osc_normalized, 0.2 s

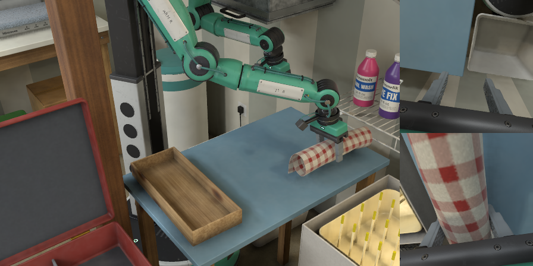R 654 -114 862, 15 6 -99, -85 52 -10, 63. L 388 190 894, 12 15 -98, -85 52 -3, 60. Base. Camera 846 -1329 1690, -40 75 -53, 90 44 -5

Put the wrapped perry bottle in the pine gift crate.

[0.000, 0.000, 0.000, 0.000, 0.000, 0.000, 0.04, 0.000, 0.000, 0.000, 0.000, 0.000, 0.000, -0.09, 0.000, 0.000, 0.000]
